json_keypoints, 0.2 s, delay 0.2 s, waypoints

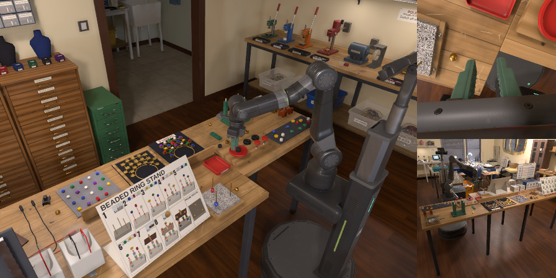R 363 342 188, 0 1 -100, 40 -91 -1, 26. Base. Camera -469 1263 1065, 61 -55 -56, -66 -75 1
{"arm": {"points": [363.0, 341.6, 308.2, 353.5, 363.3, 188.3, 372.0, 321.4, 188.0]}, "base": [0.0, 0.0, 0.000]}

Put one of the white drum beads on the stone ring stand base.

{"arm": {"points": [365.9, 164.8, 288.2, 356.9, 186.4, 168.3, 375.4, 144.5, 168.1]}, "base": [0.1, 0.3, 0.000]}
